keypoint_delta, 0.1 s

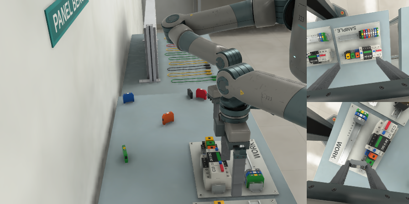R 224 693 1082, 0 100 1, -96 0 -29, 55. L 162 587 693, 0 100 0, 0 0 -100, 128. Base. Camera 834, -3 47 88, 100 6 0

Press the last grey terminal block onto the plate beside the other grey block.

R542508416493500484507499513 L500500499500500501500500501 B500500500
